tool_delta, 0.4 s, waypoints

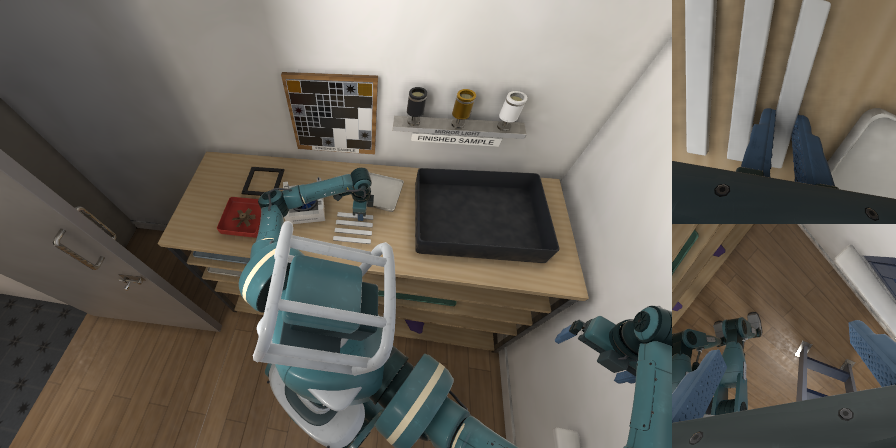R 484 772 143, 0 100 0, 75 0 -67, 110. L 22 1041 715, -1 100 0, 16 0 99, 17. Base. Camera 1055, -6 84 55, 100 7 0

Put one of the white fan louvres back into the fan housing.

R500500500 L528509419500500497483 B500500500
